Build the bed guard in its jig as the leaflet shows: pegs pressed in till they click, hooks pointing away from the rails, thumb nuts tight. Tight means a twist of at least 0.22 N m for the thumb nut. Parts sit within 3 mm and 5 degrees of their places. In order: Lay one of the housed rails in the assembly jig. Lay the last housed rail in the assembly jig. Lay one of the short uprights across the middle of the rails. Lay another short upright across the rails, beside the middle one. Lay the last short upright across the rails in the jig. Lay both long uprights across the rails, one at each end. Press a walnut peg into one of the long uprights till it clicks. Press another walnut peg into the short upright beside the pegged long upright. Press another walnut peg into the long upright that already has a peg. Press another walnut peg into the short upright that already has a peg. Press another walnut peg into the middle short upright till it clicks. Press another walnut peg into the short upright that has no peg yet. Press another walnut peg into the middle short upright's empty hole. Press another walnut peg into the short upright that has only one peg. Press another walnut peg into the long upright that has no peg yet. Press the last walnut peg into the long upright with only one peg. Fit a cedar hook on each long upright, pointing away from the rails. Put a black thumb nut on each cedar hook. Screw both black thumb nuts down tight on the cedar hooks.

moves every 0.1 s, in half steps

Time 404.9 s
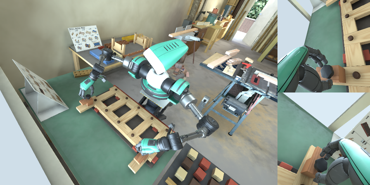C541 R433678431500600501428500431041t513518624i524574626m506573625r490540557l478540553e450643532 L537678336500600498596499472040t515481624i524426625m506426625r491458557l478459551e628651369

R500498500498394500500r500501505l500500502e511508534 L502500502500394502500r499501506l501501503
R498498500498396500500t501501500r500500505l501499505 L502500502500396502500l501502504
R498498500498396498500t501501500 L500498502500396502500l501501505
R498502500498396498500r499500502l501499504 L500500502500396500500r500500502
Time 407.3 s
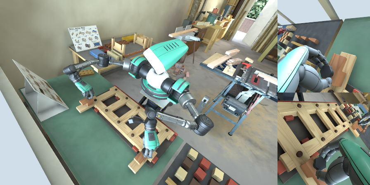C541 R433678431500600498595500468029t515524624i524570626m506568625r490541557l478541552e447644507 L538678336501600499480501598030t515476624i524431625m506431625r490459557l478459552e616647365

R500500502500548500500t502511497l500501499e500496550 L502500500500546500500t501482496i498510498m500508498r500499499
R500500502500588500500t502512498r500501499 L502500500500586500500t501478494i498511497m500509497r499498499
R502500502500610500500t503514497i498491498m500495499r499501499 L502500500500612500500
R502500502498616500500t503519495i498489497m500493498 L502500500500618500500t501480494
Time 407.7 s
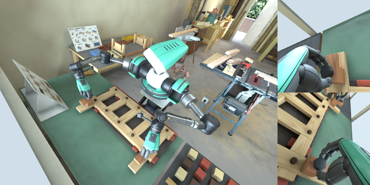C541 R433678431499600500559500419029t513524624i524570625m506567625r490542556l478542551e447644521 L538678336502600498540501592029t515476624i524431625m506432625r490457556l478458551e628648369

R502500500498616500500t504521494i498488497 L502500500500616500500t500481495i499510498m500508497
R502500500498614500500r500501500 L502500500500614502500
R502500500498610500500e516494549 L500500498500612502500
R502500500500608500500t505520495 L500498498500608502500t500483495
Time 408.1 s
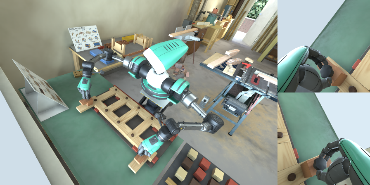C541 R432678432499600500484500401029t513524624i524569625m506567625r490543556l478542551e451644536 L538678336501600497594500535030t515476624i524431625m506432625r489457556l478458551e637650373

R502500498500608500500 L500500498502608502500t500483496m501508498e475502487
R502500498500610502500 L498500498502610502500t500484496m501507498
R502500498500614502500t505519495i499490498m499494498e486478453 L498498498500614500500i499509498
R502500496500616502500t505518495m499495498 L498500500500616500500t500485496
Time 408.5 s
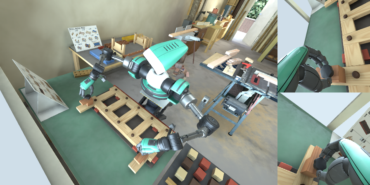C541 R433678432500600500426500433029t513524624i524569625m506567625r490543556l478542551e450642533 L538678336500600497595499469030t515476624i524431626m506431625r489457556l478458551e628651369

R502500496500618502500i499491498 L500500500502618500500
R500500496502618502500t506517496e486470395 L500500500502618500500t499486497i498508498m500507498e381490479
R500500496502596502500t503509498i499496499m500498499 L498498500502596500500t500493499i499504499m500504499
R502498496502556502500t499500500i500499500m500500501 L498498500500556498500t501500500i501500500m500501500
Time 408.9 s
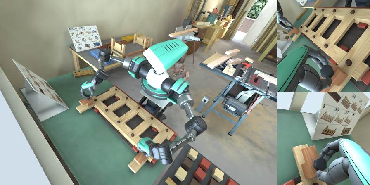C541 R433678432500600500400500504029t513524624i524569625m505567624r490543556l478542551e448637516 L537678336497600499546501411030t515476624i524431626m507431626r489457556l478458551e607650364

R500498496500500502500t500499500i500501500m500501500 L500500500498500498500t500501500i500499500m500499500
R500500498502444500500t501499500i500502500m500501500 L502500500498444498500t500501500i500498500m500498500
R500500500502410500500t502499500i500503500m500502500 L504500500500408500500t500502500i500498500m500498500
R502500500500396500500t501498500i500503500m500503500e512520589 L502498500502396500500t500503500i500498500m500497500e605502518
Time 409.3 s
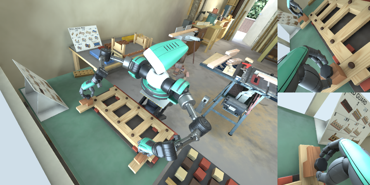C541 R433678431500600500403500478034t513521624i524571625m505569625r490543556l478542551e448639521 L538679336499600498567499426035t515478625i525428626m507428626r489457556l478458551e614651365

R500498500498394500500t500496500i500504500m500504500 L500498500500394502500t500504500i499496500m500496500r500502504l501502502
R498498500498394500500t500497500 L500498500500392502500i499497500m500497499r500501503l500501503
R498498500498396500500r500499502l500499501 L500498502500392502500t500501500r500502507l501502506
R498500502500396500500t501500500m501501500r500500504l500500503 L500500502500394502500r500500504l500500504
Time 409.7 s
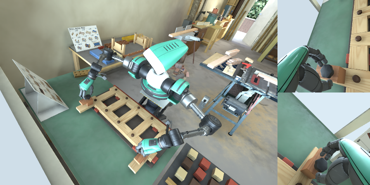C541 R433678431499600500451500413041t513518624i524575625m505573625r490543557l478541552e451643535 L538678336501600497600499501042t515481624i524425626m507425625r490459561l478460555e632650370

R498500500500394500500t502500500m501501500r500499505l500499504 L500500502500396502500i500501500r500500504l500500502
R498500500498394498500r500497505e495500486 L500500502500396502500r500500502l500500502
R498500498498394498500r500497504l501498505 L500498502500396502500r500500502
R498496498498396498500m500501500r500498503 L500498502498394502500
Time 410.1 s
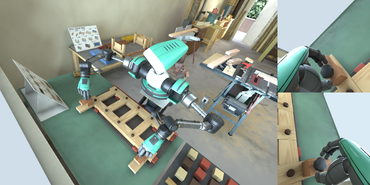C541 R433678431498600500514500401042t515518624i524575625m506574625r490540563l478540556e450644534 L538678336501600498579500561041t515481624i524425626m507425625r490459564l478460558e637649373

R500500498500396498500r500500502 L498500502498394500500r500500501l501500501e453492478
R500500498500394498500r500500502l500500502e483496417 L498500500500396500500r500501501
R500500498500394500500t500505500i500495500m500496500r500501502 L498500500500396498500t500495500i500506500m500504501r500501502l501501501
R502498500500394500500 L500500502500394498500
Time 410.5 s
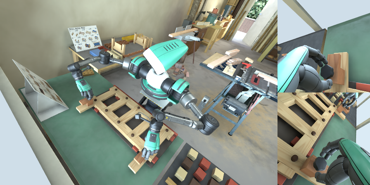C541 R432678431499600498583500443038t515520624i524573626m506573625r490540566l478539560e447644518 L538678336501600499508501600037t515479625i524428626m507426626r490459566l479461559e626648368

R504498500502420500500i500495500m500496500l501500500 L500498502500418498500t500495500i500506500m500505500
Rt500504500i500499500m500496500 Lt501499500i500502500m500501500
R500498500502518500500t500506499i499496499m500498499 L500500502500518498500t502485497i499508498m499507498r500500498l500500499
R500500502502570500500t502521494i499488497m500491497r500500498l500500498e501498568 L502500502500572498500t504471491i498514496m499512495r500500497l500500497e561496517
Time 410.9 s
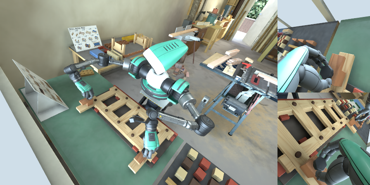C541 R433678431499600499589500455032t515523624i524571625m506569625r490540566l479539559e447644509 L538678336501600499494501600031t514477624i524431626m506431625r490460565l479461559e618648366

R502500504500604500500t504534487i498481494m499486494r500500497l500500497 L502500500500604498500t505468489i498516495m499514495l501500497
R502498502500616500500t505535486i498481494m499485494 L502498500500616500500t503475492i498513496m500509496r500500497l501499497
R502498502498616500500t505533487i497480494m499485494r500500497l501500497 L502498500500618502500r500500497l501499497
R502498500498614500500t506531489m500486495r500500497 L502498500500616502500t501479494i498512497m500507498
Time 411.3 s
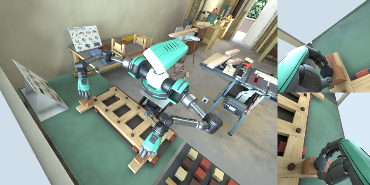C541 R432678431499600500530500405028t513526624i525570625m505568624r490540562l479539556e449644529 L538679336502600498567500574029t516475624i524431625m506431624r490460561l479460555e634648371

R502498500498612500500t506527491i497483495m500488496l501501498e519494563 L500498498500612502500t501483495i498511497m500506498r500500497l500500498
R502500500498610500500t506524493i497486497m500490497r500500497l500500498 L500498498500610502500t500484496l500500498
R502500500498608500500t505519495i498489498m500493498l500500498 L500498498500608502500t500486496i498510497m500505498r500499497l500500498
R502500498500608500500t505516496i498490498m500495498r500501497l500500498 L500498498500610502500l500499498e463502482
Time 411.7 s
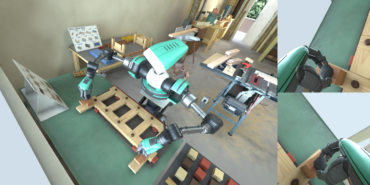C541 R433678432500600499455499411029t513525624i524570626m506568624r490540559l479540553e452644537 L538679336501600497600499506030t515476624i524430625m506431625r490459558l479460553e635650372

R502500498502612502500t505512497i499491498m501496499l500501498 L498498498502612502500r500499498
R502500498502616502500t505511498i499492498m501497499r500501498e483474437 L498498498502616502500t500482495i499512497m501507498r500499498l500499499
R502500498500618502500t505512497r500501498l500501499 L498498500502618502500t501478493i499514496m500509497l500499499
R502500498502618502500t505516497i498491498m500495499l500501499 L498498500500618500500t501476492i498515496m500510496r500499499
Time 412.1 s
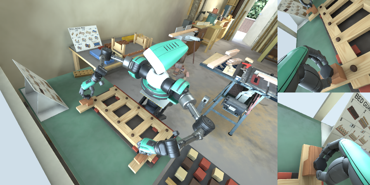C541 R433678432500600499404500471030t514524624i524569625m506568624r490541557l478541552e449639527 L538679336498600498574500432030t515475624i524431625m506431625r490458556l478459551e620651366

R500500496502608502500t504512498i499493499m500496499e490470400 L498498500500610500500t501483496i498511498m500507498
R500498496502572500500t501504500i500498500m500499500r500500501 L500496502502574500500t500495499i499503499m500502499
R500498498502524500500t501500500i500501500m500501500l500499501 L500496502502526498500t500501500i500499500m500499500r500501500l500501501
R500500498502464500500t502499500i500502500m500502500 L500498500500466498500t500502500i500498500m500498500e536496503
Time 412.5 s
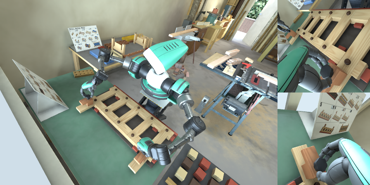C541 R433678431500600499401500511031t512522624i524569626m506568625r490542557l478541551e448636514 L537679336498600500540500408032t515476624i524429625m506430625r490458556l478459551e605650364

R500500498502420500500t502499500i500503500m500503500 L500498500500420500500t500502500i500498500m500498500
R500498502502400500500t502498500i500503500m500502500 L504498502500398500500t500502500i500498500m500497500
R500500502500396500500t500497500i500504500m500504500 L502498502500394500500t500503500i500498500
R500500502500394500500m500503500r500499500 L500498500500394502500
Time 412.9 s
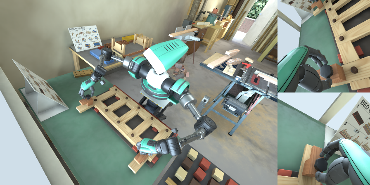C541 R433678431500600500418500443039t514519624i524574626m506572625r490541557l478541552e449640528 L538679336500600498591499458038t515479624i524426625m506427625r490459556l478459552e623651367

R498500502498394500500t500499500r500499502l500500502 L500500500500394502500r500501502l501500502
R498500502498394500500t501500500m500501500r500500504l501498503e512512543 L502500502500396502500m500499500r500501506
R498500500498394500500m500501500r500499504l501499505 L502498502500396502500t500501500r500500505l501501505
R498498500498394500500 L500498502500396502500r500500503l500501503
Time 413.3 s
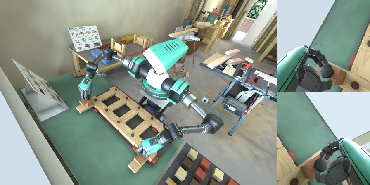C541 R433678431499600500479500402041t514519624i524575626m506574625r491540561l479539556e452643537 L538679336501600498595500530040t515481624i524426625m506426625r490460561l479460555e636650372

R498500500500394498500r500500502l500500503 L500500502500394502500r500500502e508488504
R498500498500394498500r500500502 L498500500500394500500r500500502l500500502
R500498498500394498500l500500502 L500500500500396500500
R500500498500396498500r500500502e481494419 L500500500500396500500r500500502
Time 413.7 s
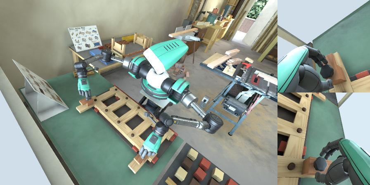C541 R433678431499600499550500414041t514519624i524575626m506574625r491540564l478539559e449644528 L538679336500600499550501586040t515481624i524426625m506426625r490460564l478461558e634648371

R502500498500396498500t501504500i500496500m500497501r499500503 L500500500498394498500t500497501i500504500m500502501r500500503l501500502
R502498498500394500500t501505500i500494500m500496501 L498500502500394498500t500496500i500505500m500504500
R502500500500404498500t500505500i500494500m500495500 L498500502500404498500t500495500i500506500m500504500e413490476
R502498500502440498500t500505500i500496500m500495500 L500498502500440498500t500495500m500505500
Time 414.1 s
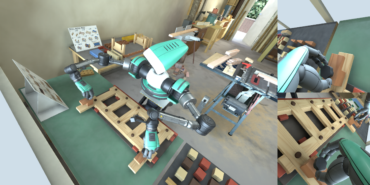C541 R433678431500600498591499459034t515522625i524571626m506571626r490540566l478539559e447644510 L538679336500600499490501599034t514478624i524430626m506429625r490460566l479461559e619647366

R502498500502476500500t500509498i499494498m500496498r500500499 L502498502500476496500t501490498i499504499m500503499r500500499
Rt502522493i498487496m500491496r500500497l501500498 Lt504475493i498511497m500509497r500500497l500500498
Rt503531489i498483495m500487494 Lt505465487i497517495m500514494
Rt502527491i498485496m500490496r500500497l501500497 Lt504471490i498515495m500512495r500500497l500500497
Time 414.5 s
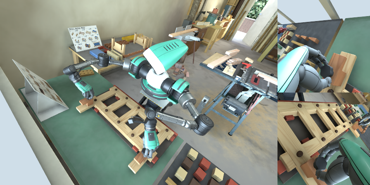C541 R433678431500600498595500469029t516525624i524570625m506568624r490540564l479539557e447644507 L538678336501600499479501598029t514475624i524431626m506431625r490460564l479461557e616646365

Rt501518495i498488497m500493498r500500497 Lt503476493i498515496m500511496r500500497
Rt501517495l501500498 Lt503483496i498511497m500508498l501499498
R500498500500504500500t501516496i499489497m500494498r500500497l500500498 L502498500500504500500t502485496i498510498m500507498r500500497l501499498
R500498502500518500500t501515497i499490498m500495499l500500498 L502498500500518500500t502486497i498508499m500506499l500499498
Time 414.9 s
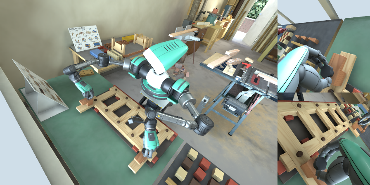C541 R433678431500600498594500467030t515524624i524570625m506568625r490540560l479539555e447644507 L538678336502600499482501598030t515476624i524431626m506431625r491460560l479460555e616646365

R500498502500556500500t501514497i499491498r500501497l500500498e502494560 L502500500500556500500t502488497i499508498m500505498r499500497l500500498
R500498502500594500500r500501497l500501498 L502500500500592500500i499508498m500504499l500500498
R502498502500614500500l500501498 L502500500500612500500r500499497l500500498
R502500502498616500500r500501498 L500500500500618502500t500486497i499509498m500505499r500499498
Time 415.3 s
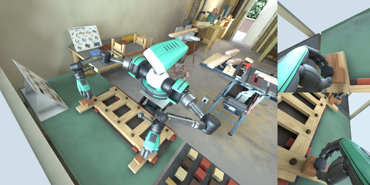C541 R433678431499600500564500423030t514524624i525569625m507568625r490540558l478540552e448643522 L538679336502600499534500594030t516476624i524430626m506432625r490460558l479459553e629648369

R500500502498614500500t503516496i498491498m499494498l500501499 L500500500500616502500t500482495i498511497m500507497l500499499
R500500502498614500500t504516496r500501499l500501499 L502500500500614502500t500481495i498512497r500499499l500499499
R502500500498610500500t504515496r500502499l500501499e516494545 L500500500500610502500e514500507
R502500500500608500500t504516496 L500498498502608502500t500481495m500508498r500498499
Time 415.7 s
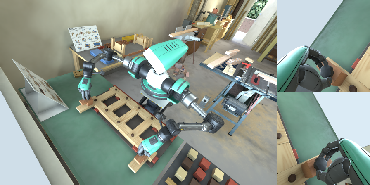C541 R432678431499600500490499401030t514524624i524569625m506568625r490542556l478541551e451644536 L538679336502600497591500541030t515475624i524430625m506432625r490458556l478458551e637649373

R502500500500608500500t504517496i499490498 L500498498502608502500t501480495
R502500500500612502500t504519495i499489497m500493498 L498500498502612502500
R502500498500614502500e486476449 L498500500500614502500t500481495
R502500498502616502500t504518495 L498498500500616500500t500483495m500507497
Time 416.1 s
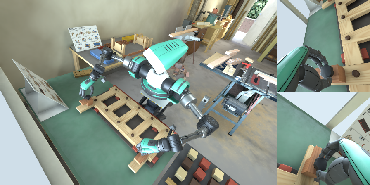C541 R433678432500600499423500436029t514524624i524569625m506567625r490543556l478542551e450641533 L538679336499600497594500465029t516475624i524430626m506432625r490457556l478458551e627650368

R500498498502618502500 L500500500500618500500t500484496i499511498m500506498
R500498498502618502500t504517496i498491498m500494498e488468393 L500500502502618500500t500486497i499510498e381492479
R502498498502588502500t502508498i499496499m500498499 L500498502502588498500t500494499i499504499m500503499
R502498498502546502500t500501500i500501500m500501500 L500498502500546498500t501500500i499500500m500500501
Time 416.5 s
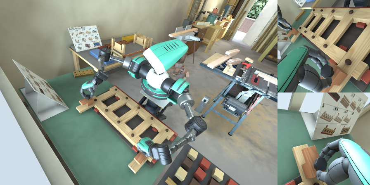C541 R433678432500600499400500506030t513523624i524569625m506568625r490543556l478542551e448636515 L537679336498600499544500410030t515476624i524430626m505431625r490457556l478458551e607649364

R500498498502488500500t500499500m500501500 L500498500500488498500t500501500i500499500m500499500
R500498500502436500500t501499500i500502500m500502500 L502500500500436498500t500501500i500498500m500498500
R500500500500404500500t501498500i500502500m500502500 L502500500500404500500t500502500i500498500m500498500
R500500502500396500500t501497500i500504500m500504500e512524589 L502498502500394500500t500504500i500496500m500496500e607500520
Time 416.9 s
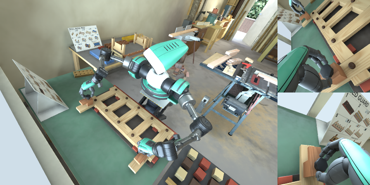C541 R433678431500600500403500474035t514521624i524571625m506570625r490543556l478542551e448638523 L537679336499600498570499429035t515478625i524427626m505429626r490457556l478458551e616651365

R500500502500394500500t500497500 L502498502500394502500m500496500r500502504l500500503
R500498502500394500500m500503500r500499502l500499501 L502500502500394502500m501497500r500501504l500501503
R498498500498394498500t501500500i500501500r500499504l500499504 L500500500500394502500i500500499r500502507l501502506
R498500500498396498500t501500500l501497504 L500498502500396502500
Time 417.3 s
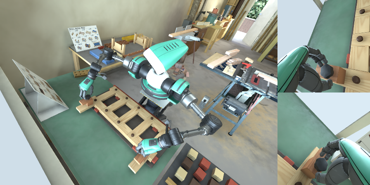C541 R433678431499600500455500411041t514519624i524574625m506574625r490542559l478541553e451643536 L538679336501600497600499505041t515481624i524425625m506425626r490459562l479460556e633650371

R498500500498396500500m501501500r500499506l501499505 L500498502500396502500r499500504l500500503
R498500500498394500500e493498482 L500500502500396502500r500500502l500500502
R498500498498394498500r500499505l500500503 L500500500500396502500r500500502
R498498498498394498500i499500500 L500500500500394500500e473488487
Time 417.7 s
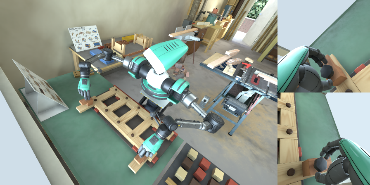C541 R433678431499600499526499403041t515519624i524574625m507575625r490540564l478539558e450643533 L538679336500600498571501571041t515481625i524425625m506425626r490459565l479460559e637649373

R500500498500394498500l500500502 L498500500500394500500l500500501
R500498498500394500500t500501500i500499500m500499500r500500501 L498498502498394498500t500498500m500502500r500500501
R502500498500396500500t500505500i500495500m500495500 L500500502500394498500t500495500i500504501m500506500
R502500498502396498500e492494398 L500500500500396498500t500495500e409490476
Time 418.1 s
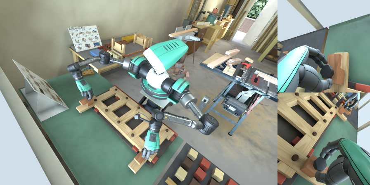C541 R433678431499600498579500439038t515520624i524573625m507573625r490540566l478539559e447643517 L538679336500600499513501599038t515479625i524426625m506427626r490459566l478460559e625647368

R502500500502426498500t500504500i500495500m500496500 L500500500500428498500t500495500i500505500m500505500l501501500
R500498500502472500500t500501500i500499500m499500500 L500498502498472496500t500497499i499502499m500501499
R500498502502530500500t501517496i499492498m499493498r500500498l501500499 L502498502500530496500t502484496i499507498m500507497r500500498l500500499
R500500502502580500500t503531490i498484496m499487495r500500497l501500497 L502500502500580498500t504472491i498512497m499512495r500500497l500500497
